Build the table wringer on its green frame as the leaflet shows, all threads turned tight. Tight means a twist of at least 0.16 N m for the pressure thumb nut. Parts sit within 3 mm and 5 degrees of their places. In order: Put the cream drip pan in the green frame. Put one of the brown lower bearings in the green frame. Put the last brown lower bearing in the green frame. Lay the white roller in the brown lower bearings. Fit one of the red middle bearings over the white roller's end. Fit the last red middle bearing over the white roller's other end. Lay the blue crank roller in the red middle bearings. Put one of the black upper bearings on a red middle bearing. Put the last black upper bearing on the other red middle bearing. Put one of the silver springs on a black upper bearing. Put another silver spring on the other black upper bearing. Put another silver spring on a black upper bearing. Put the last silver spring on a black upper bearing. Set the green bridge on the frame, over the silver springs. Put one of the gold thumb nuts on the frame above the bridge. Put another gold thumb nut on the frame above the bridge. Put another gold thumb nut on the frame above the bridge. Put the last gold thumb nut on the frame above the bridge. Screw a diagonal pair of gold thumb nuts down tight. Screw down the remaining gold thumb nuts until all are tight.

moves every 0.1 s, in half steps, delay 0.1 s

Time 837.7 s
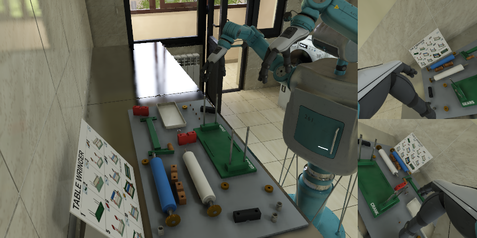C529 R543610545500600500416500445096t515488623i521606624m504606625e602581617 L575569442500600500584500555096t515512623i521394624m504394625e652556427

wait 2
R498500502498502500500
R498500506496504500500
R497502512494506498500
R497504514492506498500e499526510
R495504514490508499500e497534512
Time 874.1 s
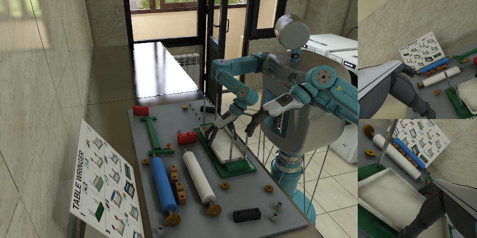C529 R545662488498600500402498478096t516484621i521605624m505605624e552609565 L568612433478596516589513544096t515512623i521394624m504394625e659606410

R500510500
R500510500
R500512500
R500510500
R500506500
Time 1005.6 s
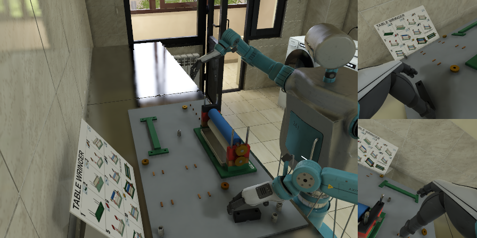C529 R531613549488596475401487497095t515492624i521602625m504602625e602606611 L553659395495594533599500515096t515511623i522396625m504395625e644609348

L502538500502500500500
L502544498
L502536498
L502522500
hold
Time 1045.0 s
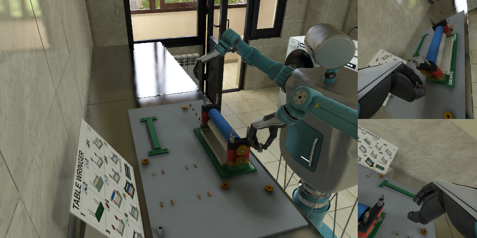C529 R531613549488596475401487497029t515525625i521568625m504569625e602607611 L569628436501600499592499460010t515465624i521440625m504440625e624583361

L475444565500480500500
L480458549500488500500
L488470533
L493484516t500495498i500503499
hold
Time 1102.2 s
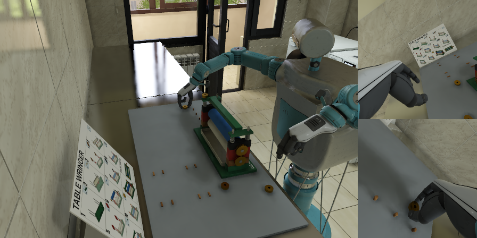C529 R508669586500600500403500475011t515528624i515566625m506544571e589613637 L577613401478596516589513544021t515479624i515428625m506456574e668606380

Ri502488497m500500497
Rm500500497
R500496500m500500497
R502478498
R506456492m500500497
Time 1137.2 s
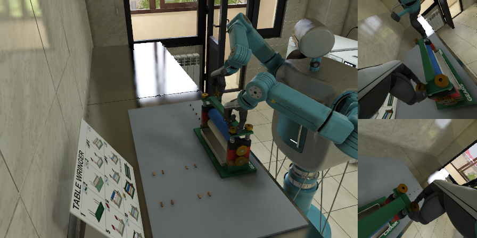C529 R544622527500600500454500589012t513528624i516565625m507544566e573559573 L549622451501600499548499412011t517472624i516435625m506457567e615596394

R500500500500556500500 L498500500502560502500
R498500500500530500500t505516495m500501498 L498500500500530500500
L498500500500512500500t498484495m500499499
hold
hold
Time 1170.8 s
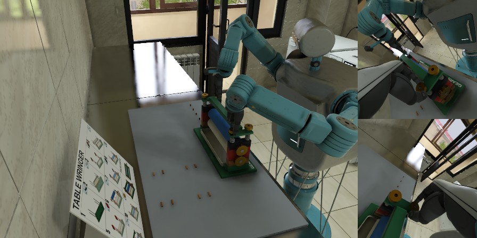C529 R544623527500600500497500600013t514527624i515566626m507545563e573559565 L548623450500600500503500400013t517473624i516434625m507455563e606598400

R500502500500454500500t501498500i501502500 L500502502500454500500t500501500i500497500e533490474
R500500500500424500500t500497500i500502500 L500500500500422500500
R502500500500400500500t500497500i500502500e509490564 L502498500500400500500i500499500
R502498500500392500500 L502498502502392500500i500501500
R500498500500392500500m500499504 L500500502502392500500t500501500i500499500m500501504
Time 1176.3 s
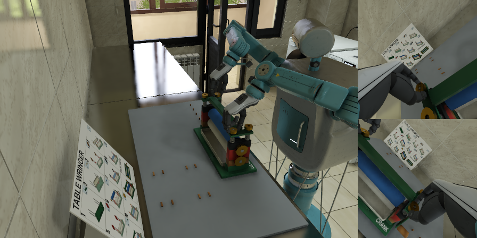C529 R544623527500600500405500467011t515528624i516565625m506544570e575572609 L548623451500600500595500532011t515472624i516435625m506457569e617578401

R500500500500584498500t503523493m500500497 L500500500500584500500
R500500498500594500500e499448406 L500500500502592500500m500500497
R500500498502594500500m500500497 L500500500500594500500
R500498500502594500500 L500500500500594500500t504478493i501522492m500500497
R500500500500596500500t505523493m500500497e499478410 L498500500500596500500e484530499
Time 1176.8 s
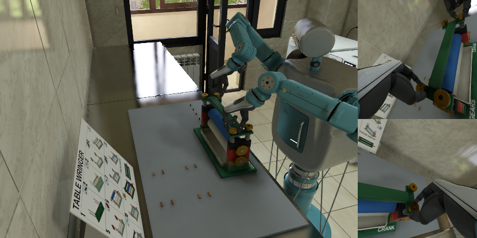C529 R544623527500600500410500543011t512528624i517565625m506544566e575560590 L549623450500600500590500456011t515471624i517435625m506457565e622588392

R500500500500596500500 L500500500500596500500
R502500500502588500500t510523493m500501498 L502500502500588500500t499478492m500499499
R502500500502558500500 L502500504500560500500t496478492
R502500502500500500500t514523493 L502498502500500500500t494479493m500499499
R502500502 L502498500t492479493i504522492
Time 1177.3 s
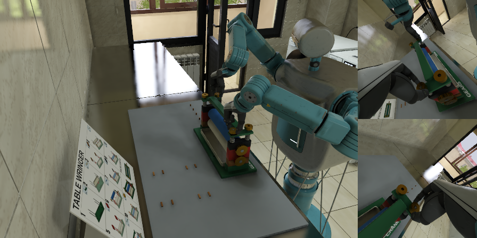C529 R544623527500600500456499590011t507528623i518564625m506545563e574558571 L548623450501600501544500410011t523471624i515435625m506456563e615595394

Rt515523492
hold
hold
Rt513522493 L500500500t496480493i504521492
R500498500500500500500t507511498i500490497 L500500500500498500500t497490497i502511497
R500498498500496500500t499500500i500501500 L500500502500494500500t500501500i500499500
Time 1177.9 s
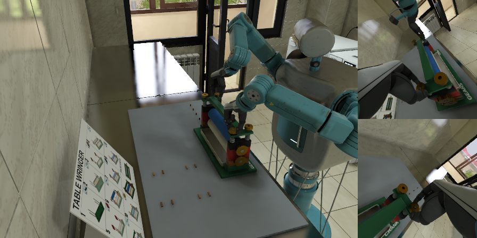C529 R544623527500600500448500585012t510528624i518564625m506545563e574558573 L548623450500600500552500414012t521471624i515434625m506455563e617595393

R502500498500482500500t500499500 L502500502500482500500
R502500500500464500500t500499500i500501500 L502500502500466500500t500501500i500498500
R500500502500438500500t501498500i500501500 L502500502500438500500t500501500i500498500
R500500500500414500500t500497500i500502500e506508574 L500500500500412500500t500503500i500497500e530462496
R500498500498404500500 L500500502500400500500t500503500
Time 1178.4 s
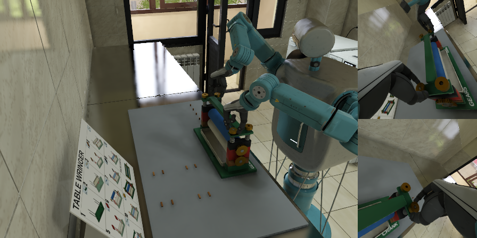C529 R544623527500600500427500568015t510526624i518567625m506545563e574558579 L549623451501600500573500432015t520474624i515432625m506455563e620593391

R500498502498404500500t505503501i497498500m500499512 L500500502500398500500
R500500502500424500500t505505501i497496500 L500500502500398500500t498501500m500501504
R500500500500450500500t504505501i498496500e502520548 L498498500500400500500t495497500i501503500m500501512e472448545
R500500498500476500500t502505499i501496499 L500498498500422502500t495495500i500505500
R500500500500492500500t501513496i502487496m500500498 L500498500500448502500i500505500
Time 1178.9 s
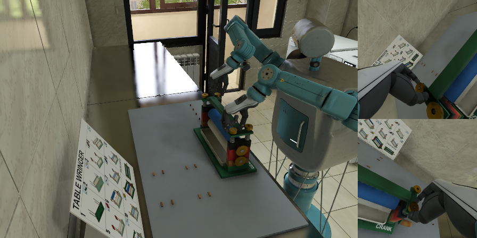C529 R544623527500600500400500502014t514526625i515567626m506543574e575565599 L549623451501600500599499516018t518476624i515430625m506457567e619580397

Rt501521493i503480493m500500497 L500502500500472500500t499496500i500505500
Rt501522493i503479493m500500497 Lt501496499i501505499
R500500500t502522493i503479493m500500497 Lt502486496i502513496m500500497
Ri503479492m500500497 Lt503478493i503521493
Rm500500497 Lt503477492i503522492m500500497
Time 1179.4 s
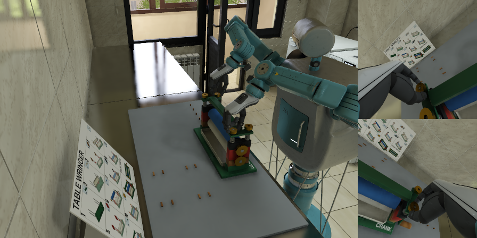C529 R544623527500600500400500498011t514528624i516565625m507544571e575565600 L549623451500600500592500540012t515473624i516434626m506456574e616576402

Rt502522492m500500497 L500500500t503477492i503523492m500500497
Rm500500497 L500500500500510500500m500500497
L500500500502524500500m500500497
Rm500500497 L500500498502546500500m500500497
L500500500500572500500e530532462
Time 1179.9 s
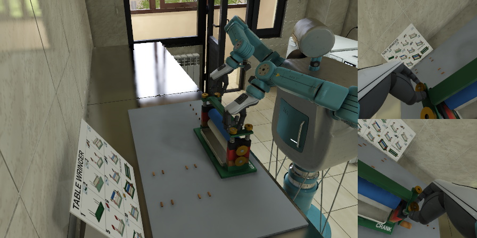C529 R544623527500600500400500498011t513528624i515565625m507544566e575565600 L549623451500600500595500532011t515471624i515434625m506456569e617578400

L500500500500588500500t501478493m500500497
Rt501522493m500501498 L500500500500594500500
L500500500500596500500t495479493m500500497
L500500498500484500500
R500500500 Lt492482494m500499498
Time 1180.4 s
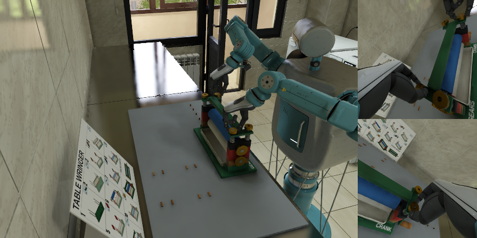C529 R544623527500600500400500499012t513528624i515565625m507545563e575565600 L549623451501600500591500458007t523468623i515436625m506456564e622588392

L498498494498460502500
L497500490
hold
Lt497485495i502516495
L497500488498496500500t499495499i501506499
L495500488498492500500t500501500i500499500
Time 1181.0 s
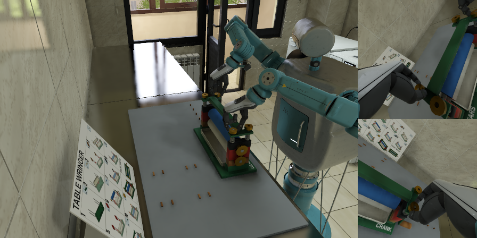C529 R544623527500600500400500499012t513528624i515565625m507545562e575565600 L549623452500600501598500480009t518469624i516436625m506455562e622585393

Rt500522493 L495500488498478500500t500501500i500499500
L497502490498462500500t499501500i500498500
L500502494500442500500t498501499i500499499e489466523
L500500498500430500500t496496499i500504499m500501512
L500498500498438500500t497489498i500510498m500501509
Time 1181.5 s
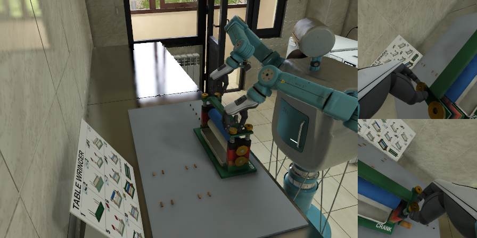C529 R544623527500600500400500499012t512528624i515565625m507545562e575565600 L548623450500600501599499513015t519474624i516433625m506455563e620582395

L500498502498454500500t499484497i501514497m500500503
L500500500498474500500m500500497
Lt504483496i502514496
L500500498500498500500t505481494i502516495m500500497
Lt506479493i502517494m500500497
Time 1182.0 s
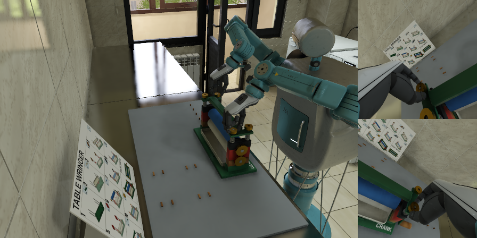C529 R544623527500600500400500499012t512528624i515565625m507545562e575565600 L548623450500600500591500541012t514472625i516435625m507457568e616577402

R500500502500502500500 L500500500500502500500t506477492i502520493m500500497
R500500502500516500500 L500500500500516500500m500500497
R500500500500534500500t500522493 L500500498500534500500t507476492i503521493m500499498
R500500500500554500500 L500500498500554500500
R500500502500570500500e500470430 L500500500500570500500i503520493m500499499
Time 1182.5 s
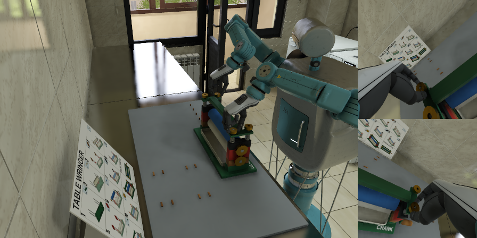C529 R544623526500600499401500515012t509528623i515565625m507545562e574563597 L548623450500600500597500524011t517472624i516435625m507456563e617579399

R500500504502580500500 L498500502500578500500t502477492
R502500506502578500500t509521494 L500500502500576500500
R504500504500566500500 L500498504502564500500t495479493e513522483
R502498498500548500500 L500498502502548500500
R502498498500526500500t513520494 L500498504500526500500t491480494
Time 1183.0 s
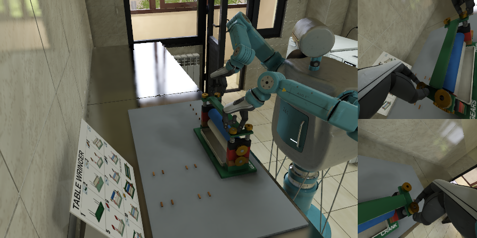C529 R544623527499600500429500570009t503530622i516564624m507545562e574558580 L548623450501600500593500463010t525470624i515435625m507455563e623587392

R502498498500510500500
hold
Rt515520495i503481494 L500500494500500500500t493481494i503518494
Lt492482494
L500500498
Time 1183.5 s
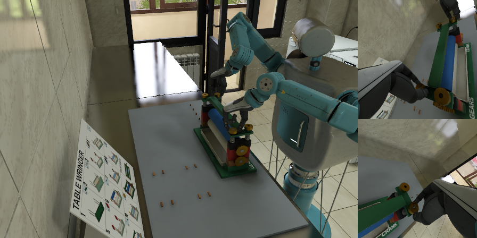C529 R544623528499600500434499575008t504531622i517563625m507545562e574558577 L549623451501600500590500456009t523470624i515436625m507455563e622588392

Rt515519494i501481493 Lt492483494
hold
Rt516520494
Rt513517495i501484494 Lt495485495i503515495
R500498492500498500500t506507499i500493498 L498500492500496500500t497494498i501506498
R500498492500494500500t499500500i501500500 L498498492500492500500t500501500i500499500
R500498492498492500500t500499500i501501500 L500498492498490500500
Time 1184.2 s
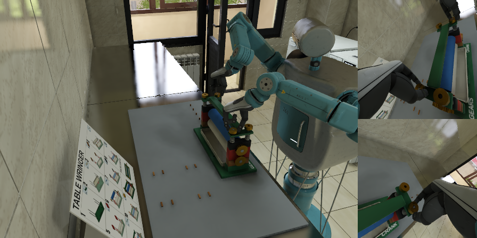C529 R544623527499600500433499575009t504530622i516565625m507545562e574558577 L549623451501600501590500457010t521470624i515436625m507455563e623588392

R500498494498492498500t501498500i501501500 L500498492498490500500t499501500i500499500
R500494496t501498500i500501500 L500496496t499502500i500499500
R500490498500498500500t501495500i500503500m500500501 L500490496t499505500i500497500m500500501
R500474500t506494501i499505500m500499505 L500474498500498500500t496507500i500495500m500501505
R500460500t508495502i498505500m500498507 L500458500t494506500i500494500m500501506
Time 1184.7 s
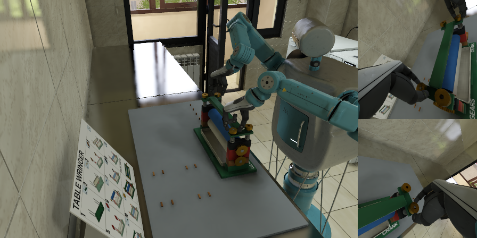C529 R544622526500600500429500571015t504527622i517569625m507545563e574558578 L548622450500600500593500462016t522474624i515431625m507455563e623587392

R500466500t508497501i498502500m500498507 L500466502t495503500i500497500m500500506
R500486500t506498501m499500506 Lt497500500i500500499m500500506
R500498500m499501505 Li500501500m500500505
Rm500501503
Rt501501500i500499500 L502500500m499500502
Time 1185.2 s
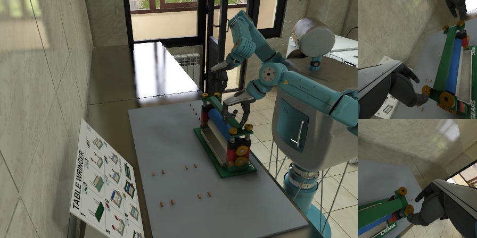C529 R544616526500600500429500571022t514521624i515573625m506543572e575556579 L548616450501600500593500463022t516479624i515427625m507456572e622585393

R488500499 L512500503t499497500i500502500
R474502495500498500500 L524500507t499500500i500501500
R472502493500486500500 L526500507500492500500
R480502495500474500500 L524500507500480500500t500501500
R484500497500466500500 L524500507500472500500e512480503
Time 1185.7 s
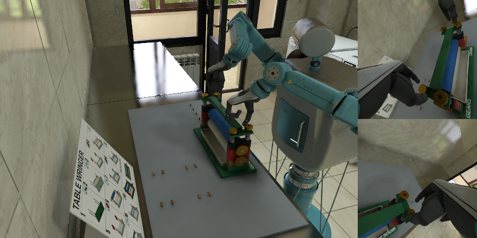C529 R540616525500600500427500568021t515522624i515572625m506543574e574558579 L552616451500600500594500465020t515478624i515428625m506457574e624585392

R484500497500462500500 L524500507500470500500e512476505
R484500497500462500500 L524500507500468500500
R484500497500462500500e500508530 L524500507500468500500
R484500497500462500500 L524500507500470500500
R484498497500462502500 L522500507500474500500
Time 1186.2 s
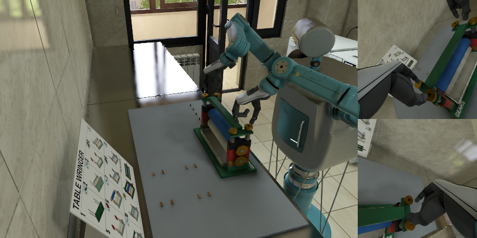C529 R536616525500600500408500540021t515522624i515572625m506543574e573560586 L559616453500600500600500492021t515478624i515428625m506457574e627579393

R484500497500462500500 L516500505500480500500
R482500497500462500500 L510500503500484500500
R482500495500464500500 L506500502
R486500497498466500500
R488500499498474500500 L500500500
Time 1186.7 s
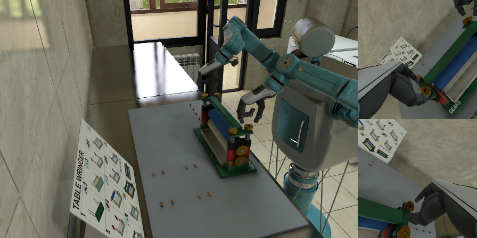C529 R531616524500600501400500506021t515522624i515572625m506543574e571565594 L563616454499600500600501509021t515478624i515428625m506457574e627576394

R492500498500482500500
R496498498500490500500
hold
R500500500
hold
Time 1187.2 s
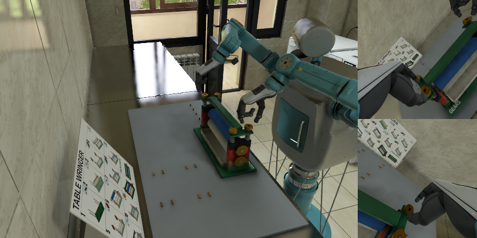C529 R530616523500600500400500491021t515522624i515572625m506543574e571568597 L563616454500600500600500509021t515478624i515428625m506457574e627576394

hold
R500514500e502498500 L500512500
R502526500 L502524502498500498500
R502528500 L502528502
R502524502 L500526502
R500514500 L500516500
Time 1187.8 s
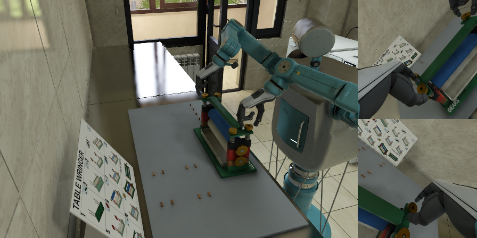C529 R530621523500600500400500491021t515522624i515572625m506543574e571568597 L563620454500600499600500509021t515478624i515428625m506457574e626578394

R500506500
hold
hold
R500500500500482500500i500499500 L500500500500482500500
R500500500500462500500t501505499i501495499 L500500500500462500500t500496499i500504499
R500500502500430500500t501500500i500499500 L500500502500430500500t500499500i500501500e466456548
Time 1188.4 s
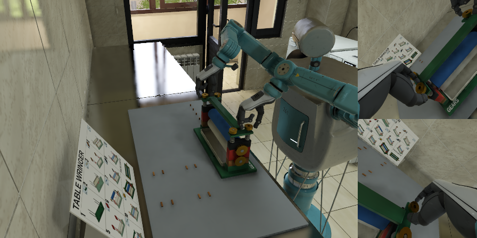C529 R530622523500600500401500487021t515522624i515572625m506543574e570570599 L563622454500600500599500514021t515478624i515428625m506457574e625578395

R500500502500404500500t500500501 L500498502500404500500t500496499i500504499
R498500502498394500500t500499500e499556550 L498498502500394500500t501492499i501508499m500500497e446448583
R498500500498394500500e485564529 L498500500498394500500t500501500i500500501m500500501e452450589
R498498498498394502500e468576506 L500500498498394500500t500504501m500500501e467444596
R498500500500394502500 L500500500500394500500t500505501i499496501e475450595
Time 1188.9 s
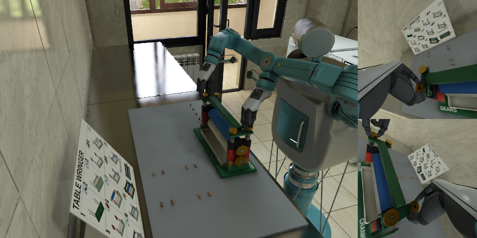C529 R530622523500600500442500419019t515523624i515571625m507544574e569583610 L563622454501600500558499581013t515473624i516432625m506457572e614566412

R498502502500390500500 L500500500500390500500i499499500e477462593
R500500500500388500500i500499500 L500500500500390500500t500499500i500503499e472482582
R500500498500406500500t500504500i500495500 L500500500498410500500
R500500498500436502500 L500500500498438500500t501493499i501508499m500500499
R502500500500478502500i500496500 L500500500500478500500t500497500i500503500m500500501
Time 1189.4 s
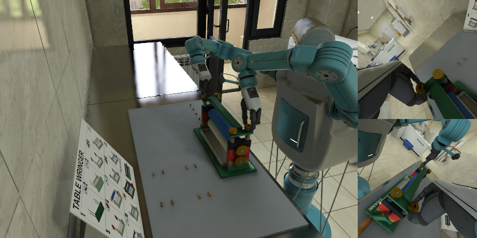C529 R530622523501600500532500405018t515524624i515569625m507544574e559594599 L563622454500600500467500594018t515477624i515431625m506457574e608558433

R502500502500516500500t499500500 L500500500500516500500t500496499i500503499m501500500
R500500502502556500500t500507499i501491498m500500499 L502500502500558500500t501490498i501509498m500500498
R498502500502590500500t501514496i502485495m500500497 L500502500500592500500t501484495i502516495m500500497e536486460
R500500500500608502500t502516495i503482494 L500500500502608500500t501485496i502516495m500500497
R500500502498612502500t502516495i502482494m500500497 L500500500502610500500t500484496i502517495m500500497
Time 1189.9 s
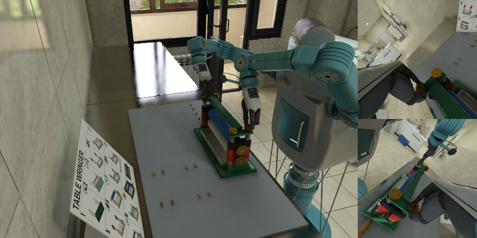C529 R530622523500600501508501400012t515528624i516566625m507544573e561593604 L563622454501600500493500600011t516472624i516434625m506457572e610557430

R500500500498608500500m500500497e531456526 L500500500500606500500m500500497e548510421
R500498500498606500500m500500497 L500500500500604502500m500500497
R500498500500606500500m500500497 L500500500500606500500t500486496i503514496m500500497
R500500500500610500500 L500500500500608500500t500492498i502508498m500500497e553552407
R500500500500600502500m500500497 L500500500500598500500t499495499i501506499m500500497
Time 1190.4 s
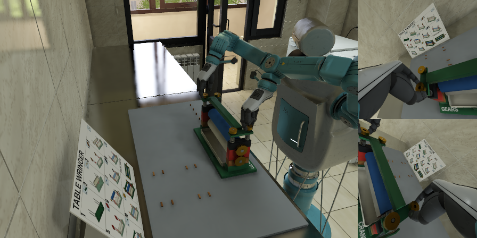C529 R530622523501600501421501438011t515529623i515566625m507544568e568583608 L563622454500600500579500561011t516472624i515434625m506457568e622562409

R500498500500572502500e497458450 L500500500500572500500t499495499i500505499m500500497
R498498500498536500500t501509498i502490498m500500499 L500500500500534500500t499497499i500503499m500500499
R500498502498496500500t500501500i500499500m500500502 L500500502500494500500t500499500i500501500m500500502
R500500502500456500500t500499500i500501500m500500502 L500500502500456498500t500501500i501500500
R500500502500418500500t500499500i500502500 L498500500500420498500t500501500i501499500e465446564
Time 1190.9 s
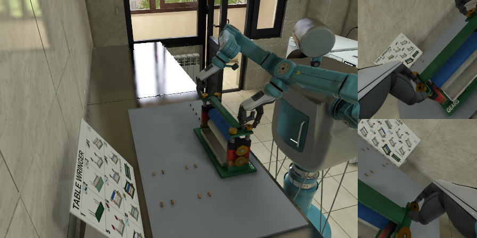C529 R530622523500600500401500484012t515527624i515566625m507544566e567575600 L563622454500600500599500517013t516473624i515433625m507457565e629570398

R500500502500398500500t500498500i500502500 L500500500500398500500t500502500i500498500
R498500502500394500500 L500500500500392500500t501502500
R500500498500394500500i500500499 L500500500500394500500i500499500e451464591
R498500498500394500500e476554493 L500500500498394500500m500500501
R498500500500392500500t500499500i500501500m500500503 L500500500498392500500t500501500i500499500m500500504
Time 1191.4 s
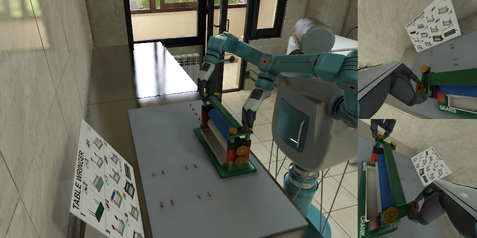C529 R530622523500600501448501415016t515525624i515569625m507544567e567587610 L563622454501600501552499586017t516476624i516431625m506457567e618558418

R498502502500388500500m500500504 L498502500500390500500m500500505
R500500498498392500500t500502501i500502501m499500507 L498500498500394500500t499497500i499503500m500500506
R502500498498418500500t500502500i500498500m499500505 L500500500498420500500e472508537
R502500500500452502500t500508498i501491498m500500501 L500500500498454500500t500491498i501509498m500500501
R502500500500494502500t500502500i500496500m500500501 L502500500500496500500t500499500i500502500m500500501
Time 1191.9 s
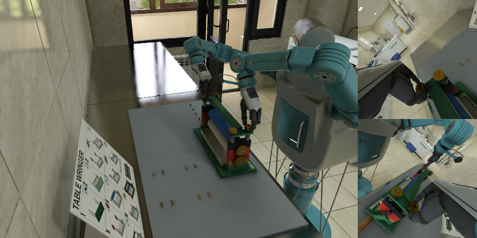C529 R530622523501600499536499407016t515526624i515571626m506543573e558597598 L563622454500600500463500593015t515474624i515431626m507457573e607559433

R500502500502532500500t500502500i500498500e511492525 L502500500500532500500t501494499i501508498m500499500
R500500500502570500500t500509498i501492498m500500499 L502500500500572500500t501487497i501514496m500500497
R500498500500598500500t501516496i502485496m500500497 L500500500500600500500t501482495i502518495e538488454
R502498500498610500500t502516495i502484495 L500500500502610500500t500485496i502515496m500500497
R502498500498610500500t503517495i502484495m500500497e534462538 L500500500502608500500t500484495i503516495m500500497
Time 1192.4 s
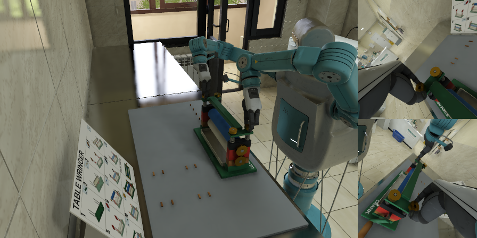C529 R530622523500600501499501400011t514529624i515567625m506543572e562594605 L563622454501600500501500600011t516472624i515434625m507457571e611557428

R500498500500608500500i502483495m500500497 L500500500500608500500m500500497
R500498500500608500500m500500497 L500500500500608500500t500486496i503515496m500500497e552528413
R500498498500610500500m500500497 L500500500502610500500m500500497
R500498498498610500500 L500500500502608500500t500488497i502513497m500500497
R500498498498588502500i503484495m500500497e493454446 L500500500500586500500t500493498i501508498m500500497e541550434
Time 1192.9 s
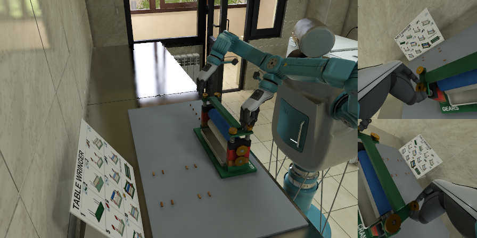C529 R530622523500600501416501446010t515529624i515566625m506543568e567583607 L563622454501600500585499553011t516472624i516434625m507456567e624564406

R498498500500560502500 L500500500500556500500t500495499i500505499m500499498
R498498500500530500500 L500500502500528500500t499495499
Ri502485496m500501498 Lt499496499
L500500500500502500500i501505499m500500501
hold
